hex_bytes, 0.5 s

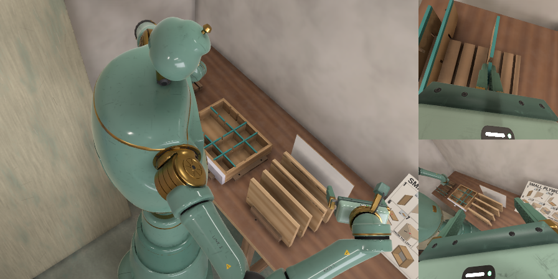R 407 996 590, 13 55 82, 99 1 -16, 110. L -85 1499 1478, -40 76 51, 79 0 61, 5. Base. Camera 1566, 3 80 60, 100 -4 0

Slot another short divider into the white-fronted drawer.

8008008008008008000009347DF5AF88780277DFF8800800800
